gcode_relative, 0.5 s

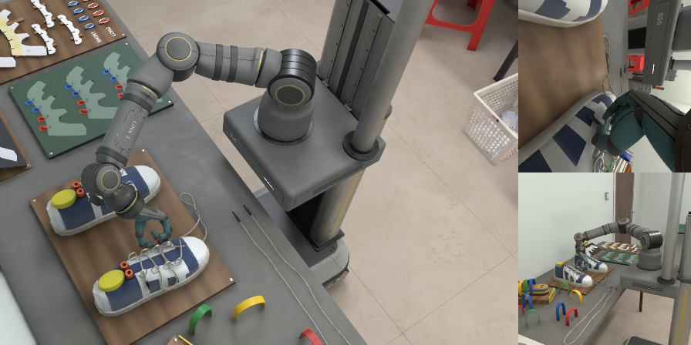R 481 113 882, 24 62 -75, -96 2 -28, 4, tips 15 27 91, 15 52 92, 5 36 62. Base. Camera 720 670 2103, -37 -41 -83, -82 56 9

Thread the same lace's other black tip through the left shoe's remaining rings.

G91 G1 X0.8 Y2.2 Z-2.6 A-0.3 B0.0 C-0.3 S0.0
M100 (thumb) -0.1 6.4 0.0
M100 (index) 0.7 -0.5 -0.2
